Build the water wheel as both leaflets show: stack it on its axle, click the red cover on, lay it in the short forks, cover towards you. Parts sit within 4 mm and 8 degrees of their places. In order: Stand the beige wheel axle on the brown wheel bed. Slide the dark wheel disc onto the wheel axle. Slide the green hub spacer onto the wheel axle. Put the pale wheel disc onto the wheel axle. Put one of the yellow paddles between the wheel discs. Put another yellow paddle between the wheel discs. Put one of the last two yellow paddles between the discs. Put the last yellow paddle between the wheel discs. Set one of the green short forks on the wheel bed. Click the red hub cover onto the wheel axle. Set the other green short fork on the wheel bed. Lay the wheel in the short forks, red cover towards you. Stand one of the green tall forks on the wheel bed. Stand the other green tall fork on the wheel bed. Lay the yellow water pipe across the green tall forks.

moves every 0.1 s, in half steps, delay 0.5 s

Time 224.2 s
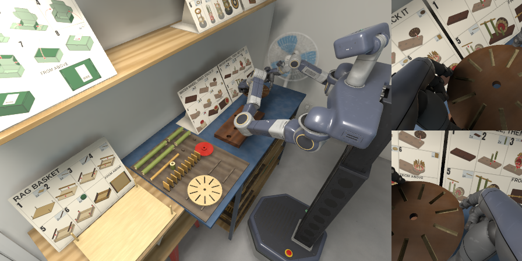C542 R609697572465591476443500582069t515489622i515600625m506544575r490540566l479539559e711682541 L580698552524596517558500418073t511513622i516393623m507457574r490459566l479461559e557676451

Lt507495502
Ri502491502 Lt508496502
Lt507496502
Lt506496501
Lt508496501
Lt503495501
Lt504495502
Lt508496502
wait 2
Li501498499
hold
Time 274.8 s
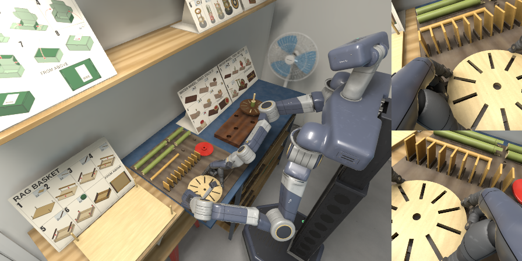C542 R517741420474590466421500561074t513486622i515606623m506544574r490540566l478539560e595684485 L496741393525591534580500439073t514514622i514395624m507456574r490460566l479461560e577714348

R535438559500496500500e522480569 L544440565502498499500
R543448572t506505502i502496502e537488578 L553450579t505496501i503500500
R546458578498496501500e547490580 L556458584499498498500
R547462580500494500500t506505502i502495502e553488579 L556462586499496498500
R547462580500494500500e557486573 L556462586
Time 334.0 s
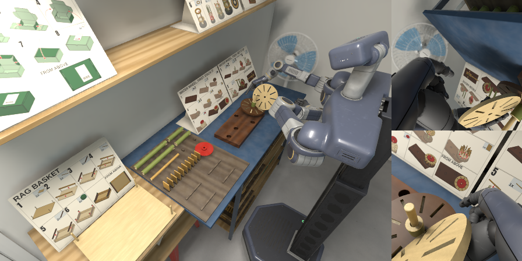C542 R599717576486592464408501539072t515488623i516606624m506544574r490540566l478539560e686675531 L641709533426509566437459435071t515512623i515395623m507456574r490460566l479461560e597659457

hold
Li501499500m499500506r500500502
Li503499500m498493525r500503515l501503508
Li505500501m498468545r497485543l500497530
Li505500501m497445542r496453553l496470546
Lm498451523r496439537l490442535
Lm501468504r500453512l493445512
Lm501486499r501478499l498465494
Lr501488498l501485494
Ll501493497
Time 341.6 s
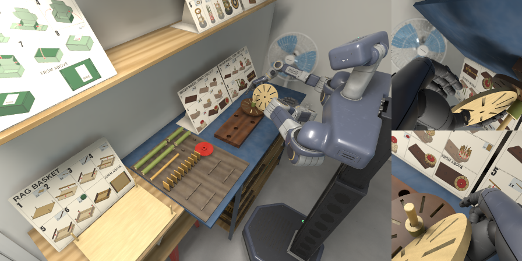C542 R599717576486592464408501539072t515488623i516606624m506544574r490540566l478539560e686675531 L630713541428503569436460434032t515477624i521429626m504430625r487430622l473428609e592660457

L490498507501502502500
L492498506
L493498503500500500500
L495498503
L496498502
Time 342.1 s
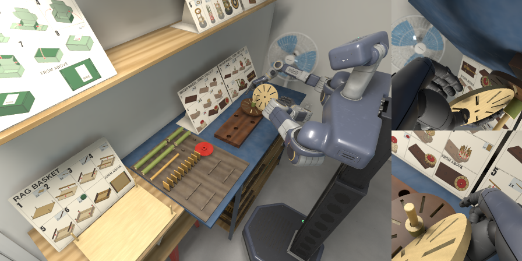C542 R599717576486592464408501539072t515488623i516606624m506544574r490540566l478539560e686675531 L626713545427502569437460434029t515475624i521431626m504430625r487430622l473428609e590661457

L497498499
hold
Lt500496500i500505500m500504500r500504500l500504500
Lt500495500i500506500m500505500r500505500l500505500
Lt500495500i500506500m500505500r500505500l500505500
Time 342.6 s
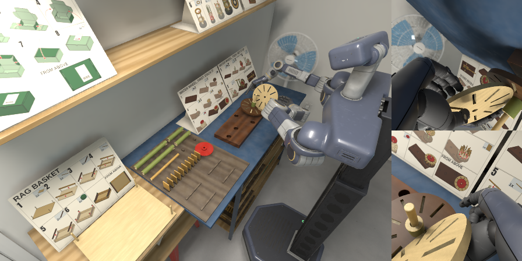C542 R599717576486592464408501539072t515488623i516606624m506544574r490540566l478539560e686675531 L624713547428502569436459434029t515475624i521431626m504430625r487430622l473428609e589661457

Lt500495500i500506500m500505500r500505500l500505500
Lt500496500i500506500m500505500r500505500l500505500
Lt500496500i500506500m500505500r500505500l500505500
Lt500496500i500507500m500506500r500505500l500505500
Lt500495500i500507500m500506500r500505500l500505500
Lt500495500i500506499m500506500r500506500l500505500
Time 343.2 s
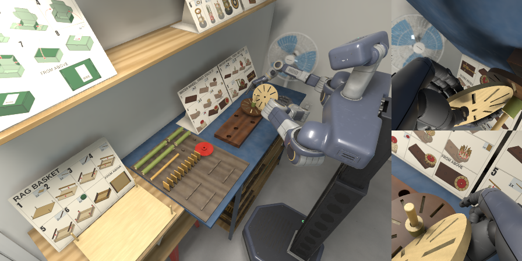C542 R599717576486592464408501539072t515488623i516606624m506544574r490540566l478539560e686675531 L624713547428502569436460434020t515471624i521437626m504435625r487435622l472432609e589661457

Lt500500499i500502499m500506500r500506500l500505500
Lt501488496i499509497m500502498r500508500l500509500
Lt504468485i498518492m501506495
Lt507453472i497527486m501510493r501507497
Lt508450468i496529484m501511494r502509496l502503499
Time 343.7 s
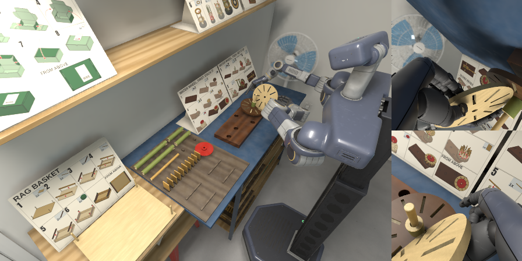C542 R599717576486592464408501539072t515488623i516606624m506544574r490540566l478539560e686675531 L624713547428502569436460434006t515465625i521445627m504444626r487443622l472440609e589661457

Lt507451468
Li496530483m500510495r502508496
Lt506453469i496532482r502508496l500501500
hold
hold
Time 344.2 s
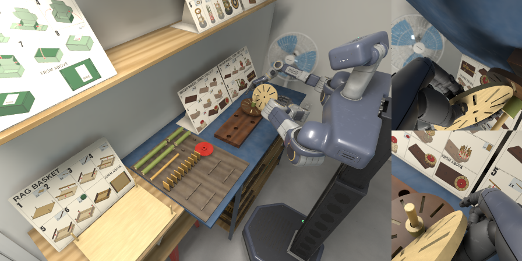C542 R599717576486592464408501539072t515488623i516606624m506544574r490540566l478539560e686675531 L624713547428502569436459434002t516465624i523448626m504448624r487449623l472450610e589661457

hold
hold
hold
hold
hold
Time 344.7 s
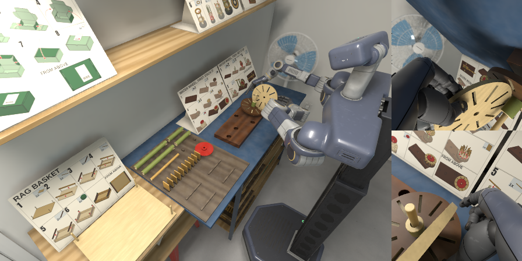C542 R599717576486592465408501539072t515488623i516606624m506544574r490540566l478539560e686675531 L624713547428502569436459434001t517463624i521446627m503448624r488450622l472452609e589661457

hold
Lt505454470m502509495
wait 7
Lt504454470m499508496r501508495
hold
hold
hold
hold
hold
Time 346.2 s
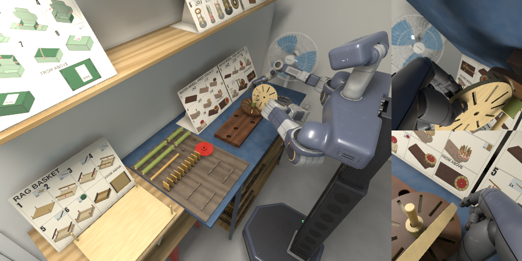C542 R599717576486592464408501539072t515488623i516606624m506544574r490540566l478539560e686675531 L624713547428502569436459434001t517463624i522446627m505448624r488450622l472452609e589661457

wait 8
Lt503454470l499501499
hold
hold
hold
hold
hold
hold
hold
Lm501507497l501500500
hold
hold
hold
hold
hold
Lt502454471i496533481r502509495l501501500
hold
hold
hold
hold
hold
hold
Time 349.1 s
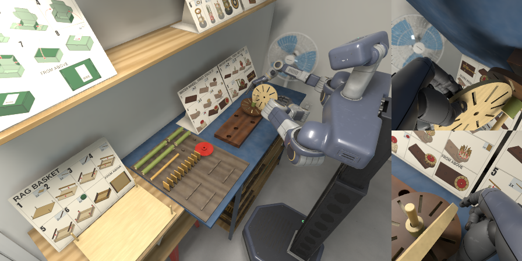C542 R599717576486592464408501539072t515488623i516606624m506544574r490540566l478539560e686675531 L624713547428502569436459434001t516463624i522446627m504447625r488450622l472452609e589661457

hold
hold
hold
hold
hold
hold
hold
hold
hold
hold
hold
hold
hold
hold
hold
hold
hold
hold
Lm500506497r501508495
hold
hold
hold
hold
hold
hold
hold
hold
hold
Lt501455471
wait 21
Lt501455472i496534480m501506498r501507496
hold
hold
hold
hold
hold
hold
hold
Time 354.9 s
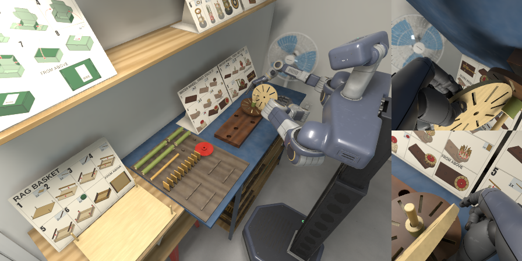C542 R599717576486592464408501539072t515488623i516606624m506544574r490540566l478539560e686675531 L624713547428502569436459434001t515463624i521446626m504447625r488450621l472451609e589661457

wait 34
Lm501507497r501506497l501502499
hold
hold
hold
hold
hold
hold
hold
hold
hold
Lt502456473l503501499
hold
hold
hold
hold
hold
Lm499507496l500501500
hold
hold
hold
R506496508t500514502i499486502
R515492522t500518502i499482502
R527484538503498501500i500485501
R539478550504492500500t500511500i500489500e479474517
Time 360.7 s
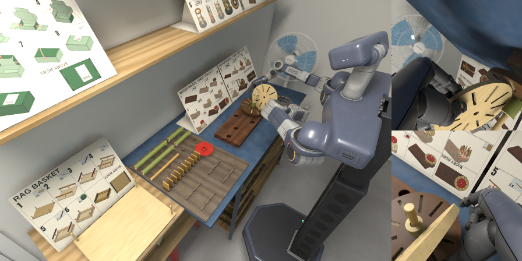C542 R599717576486592464408501539072t515488623i516606624m506544574r490540566l478539560e686675531 L624713547428502569436459434001t515463624i521446626m504447625r488450621l472452609e589661457

R547476538507482501500t500512500i500489500e484470517
R547470515512472501500t500512500i500489500
R545470501514468502500t500511500i500489500 L503492496
R544470495516468501500t500509500i500487500 L505482496
R544470495515468499500t500509500i500487500 L506476495i496535479m501508496
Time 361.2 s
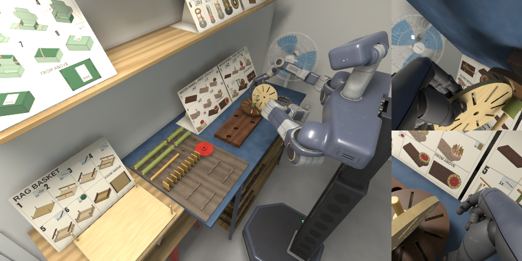C542 R604715583486593465407500538046t515505625i515588626m506544574r490540566l478539560e684674532 L624713547428502569436460434001t515463624i521446626m504447625r488450621l472452609e589661457

R544472495513468500500t500510500i500493500 L511472495
R544472495513468500500t500504499i500497499 L517468490e508482503
R544472495513468500500t501513496i502485495m500500499r500500499l501500499 L524468484e512480503
R544472495513468500500t500503500i500497500m500500501r499500500l501500500 L528466480e514480502
R544472495513468500500t501511497i502491497m500500499r500500499l500500499 L531468476
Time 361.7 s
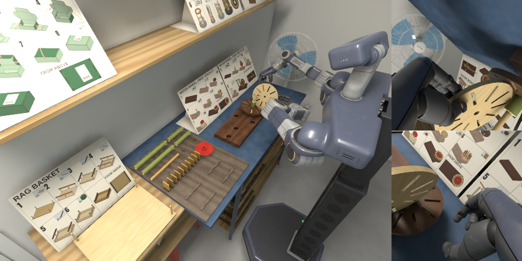C542 R617708587493596474401496511020t515521625i515569626m506544574r490540566l478539560e684668534 L625711547428502569436459434001t515463624i521446626m504447625r488449621l472452609e589661457

R545472492514468502500t503526489i505478489m500500497r500500497l500501498 L526472481
R543472493514468502500t500501500i500499500m500499500r500500501l500500501 L517480485
R539476495513470500500t500502500i500498500m500500497r500500497l500501498 L509488491
R535478494511474499500t499491503i498511504m500500502r500500502l500500501
R526482494506482499500i498509503
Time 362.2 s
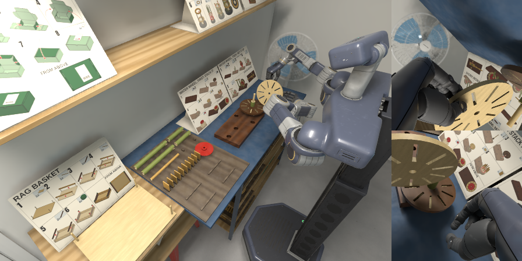C542 R629701588499599486402496479002t515533623i516557624m506544574r490540566l479539559e686662535 L631703544428502569436460435001t515463624i521446626m504447625r488449621l472452609e590656457

R516488497504490500500i499508502r500500502
R507494497t500498501
R503498496500498500500
R500498496
Re498492501
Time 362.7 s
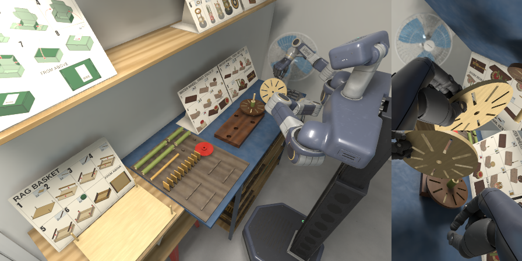C542 R640695587500600498412499453000t515536623i516557624m506544573r490540565l478540558e688658534 L634700542428502569436460434001t515463624i521446626m504447625r488449621l472452609e592654458

hold
L500496496
L500496496501500502500
L498496496499502503500
L495492498494502507500
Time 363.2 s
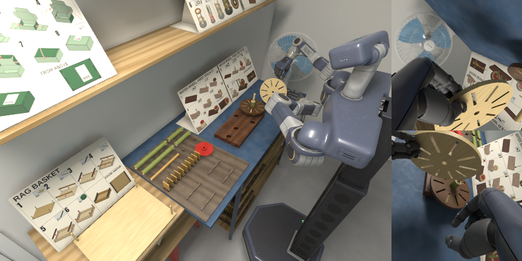C542 R642694588499600499414499450005t515532625i516561625m506544574r490540566l478539559e688656534 L634700542428502569436460434001t515463624i521446626m504447625r488449621l472452609e592654458

L489488496490504511500
L485484496487506515500
L483484497486508518500
L485484496486508518500
L483484497484506518500
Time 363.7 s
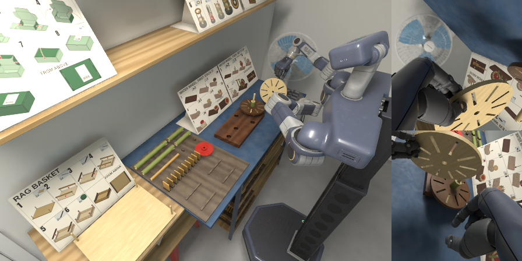C542 R642694588500600499414499450005t515532625i516561625m506544574r490540566l478539559e688656534 L634699542428502570436458436001t515463624i521446626m504447625r488449621l472452609e591653458

L484482499484508518500e490474498
L483482497486508518500e490474498
L483482497486506518500e489478496
L485482496484506517500e491476495
L483484497484506517500
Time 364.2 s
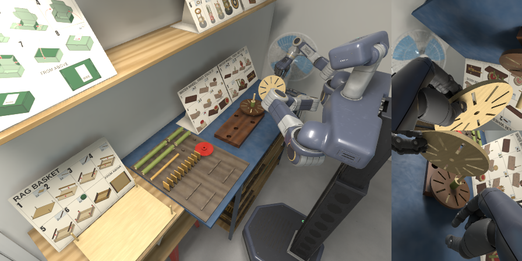C542 R641694588500600499414499450005t515532625i516561625m506544574r490540566l478539559e688656534 L630696542433501574440440446001t515463624i521446626m504447625r488449621l472452609e587648457

L482486500486506518500
L484490499486504518500t502456474m501508495r500505497l500501500
L484492499486502518500
L484498499485502516500
L482502500485500516500
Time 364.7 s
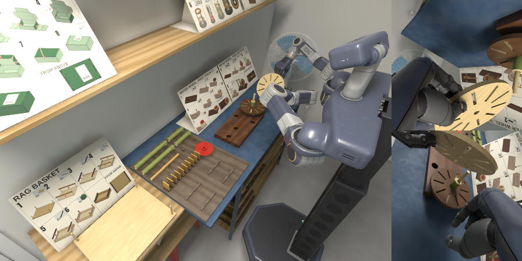C542 R642694588500600499414499450005t515532625i516561625m506544574r490540566l478539559e688656534 L625691542438502578449424461001t515463624i521446626m504447625r488449621l472452609e583641456

L480504501485498516500
L483508501486498518500t503455473m500507497r501504498
L483508501488498517500
L483506501487498515500
L480506501485498516500e521500503
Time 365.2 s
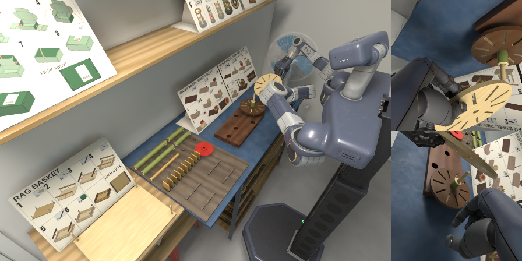C542 R642694588500600499414499450005t515532625i516561625m506544574r490540566l478539559e688656534 L620690543440504580461411475001t515464624i521447626m505447625r487449621l471452609e583638456

L480506501486496518500e526504503
L483504501488496517500
L483508501487498515500
L481508502487498515500
L482508500485498516500
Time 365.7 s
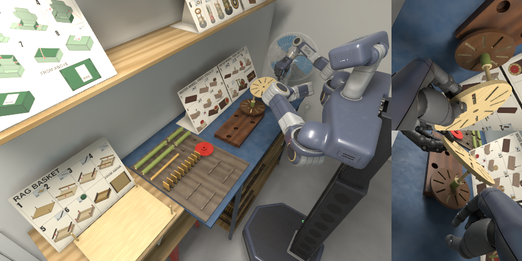C542 R642694588500600499414499450005t515532625i516561625m506544574r490540566l478539559e688656534 L615693544438506578476404488001t515464624i521447626m505447625r487449621l471452609e586639457

L483506501486498518500
L483506501488498517500l502501499
L482506500487498515500
L487504500490498511500
L491504500494498510500
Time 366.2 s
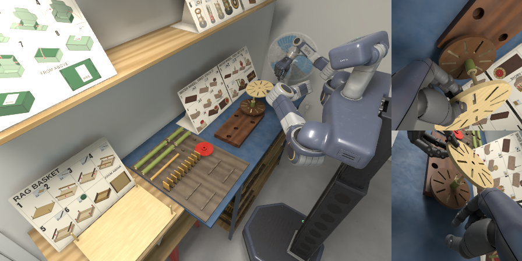C542 R642694588500600499414499450005t515532625i516561625m506544574r490540566l478539559e689656534 L610695545435506576491400501001t515464624i521447626m505447625r487449621l471452609e591641457

hold
hold
hold
L497502495503500501500
L497506495504500500500
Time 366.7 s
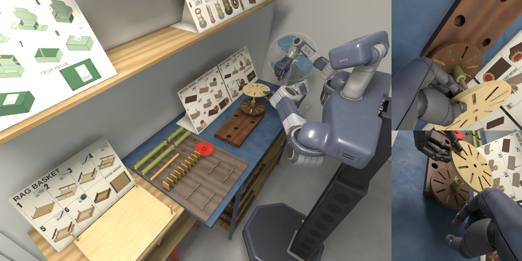C542 R642694588500600499414499450005t515532625i516561625m506544574r490540566l478539559e689656534 L605697546433507574504401513001t515464624i521447626m505447625r487449621l472451609e596646458

L500512496507500501500
L500516496508500503500
L502518495510500502500
L500516496510500502500
L498512496507500501500
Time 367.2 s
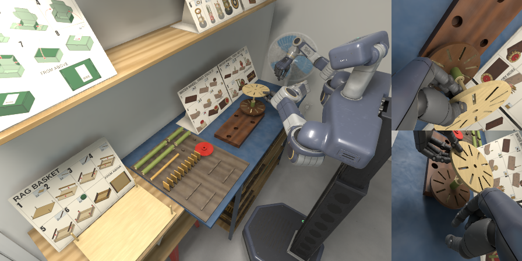C542 R642694588500600499414499450005t515532625i516561625m506544574r490540566l478539559e689656534 L605698546433505574506401513001t515464624i521447626m505447625r487449621l472451609e598647458

L500508496504500500500t504455473m499508496l500501500
hold
L500500496501500502500
hold
hold
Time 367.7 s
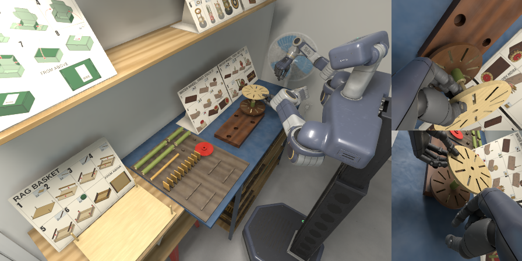C542 R642694588500600499414499450005t515532625i516561625m506544574r490540566l478539559e689656534 L605703546433499574508400505001t515464624i521447626m505447625r487449621l472451609e598649458

L499500498
L499504498
L500506496
L500504496
L500506496
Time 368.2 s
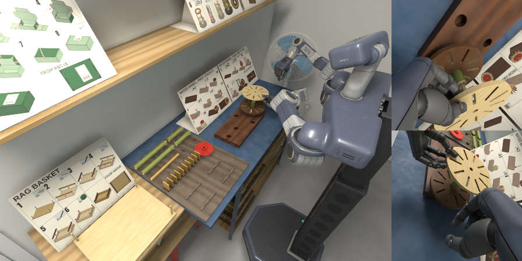C542 R642694588500600499414499450005t515532625i516561625m506544574r490540566l478539559e689656534 L605704546433498574508400504001t515464624i521447626m503448625r487449621l471451609e598650458

L500506496
L500504496
hold
L501500497
L501502497
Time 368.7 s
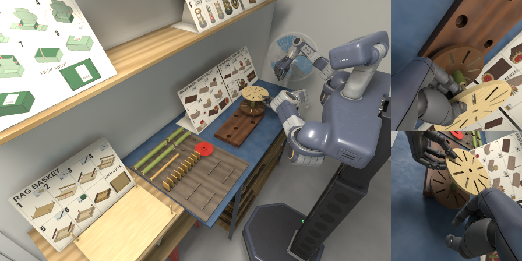C542 R642694588500600499414499450005t515532625i516561625m506544574r490540566l478539559e689656534 L604705546433498574508400504001t515464624i521447626m503448625r487449621l471451609e598651458

L500502496
L500500496
hold
hold
L500508496e513504500
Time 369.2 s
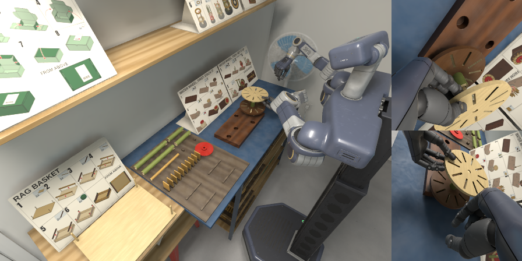C542 R642694588500600499414499450005t515532625i516561625m506544574r490540566l478539559e689656534 L604707546433498574508400504001t515464624i521447626m503448625r487449621l471451609e599653458

L500520496
L501530497
L500534496
L500530496
L500524496
L500518496
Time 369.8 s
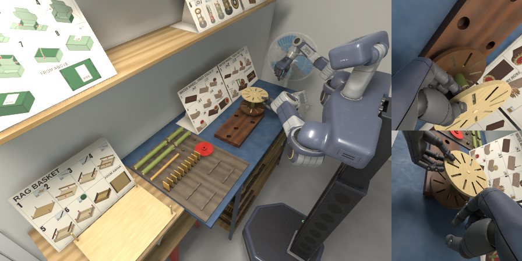C542 R642694588500600499414499450005t515532625i516561625m506544574r490540566l478539559e689655534 L604708546432498574508400504001t515464624i521447626m503448625r487449621l471451609e599653458

L500514496
L499508498
L500506496
L500502496
hold
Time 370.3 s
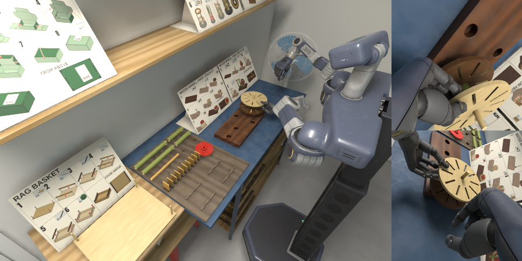C542 R642694588500600499414499450005t515532625i516561625m506544574r490540566l478539559e689655534 L605717546432498574508400504001t515464624i521447626m503448625r487449621l471451609e602659457

hold
L500498496
hold
hold
Lt501475490i498519492m501504498r500502499l500501500
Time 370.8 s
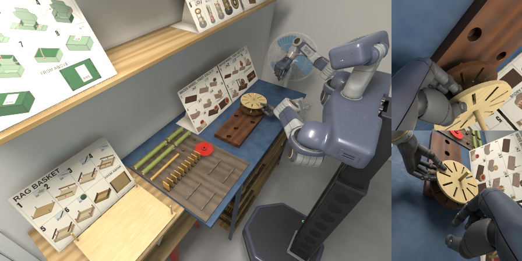C542 R642694588500600499414499450005t515532625i516561625m506544574r490540566l478539559e689655534 L605720546433498574508400504001t515464624i521447626m503448625r487449621l471451609e603661456

Lt499500500i500501500m500501500r500501500l500501500
Lt500501500i500498500m500498500r500498500l500498500
Lt500502500i500497500m500497500r500497500l500497500
Lt500502499i500493501m500496500r500495500l499495500
Lt500505499i500488499m500492500r500491500l499489500
Lt500507499i500485499m500491500r500490500l500487500
L500498496500498500500t500503500i500489499m500492500l502491500
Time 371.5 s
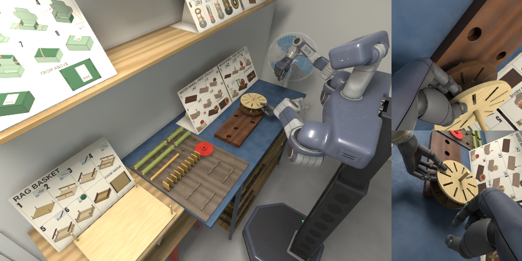C542 R642694588500600499414499450005t515532625i516561625m506544574r490540566l478539559e689655534 L604720546433498574508400504004t515466625i521446627m503447625r487449621l471452609e603661456

Lt500499500i500497499m501494500r500496501l501493500
Li500502499m501496500l501496500
L502498495
L504496489i500502500m500498501
L509496482
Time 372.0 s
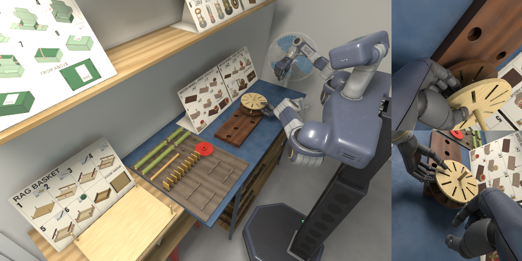C542 R642694587500600499414499450005t515532625i516561625m506544574r490540566l478539559e689655534 L605720546432498574508400504021t515473624i521435626m503438625r487438621l471438609e603661456

L513496476
L519494466m500502500
L523492460
L524492462e500480500
L520492468
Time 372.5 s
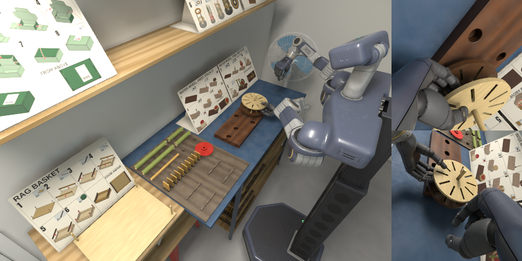C542 R642694588500600499414499450005t515532625i516561625m506544574r490540566l478539559e688655534 L605719545432498573508400504021t515471624i521435625m504434625r487435622l472433609e604661456

L514492478
L506498488
hold
hold
hold
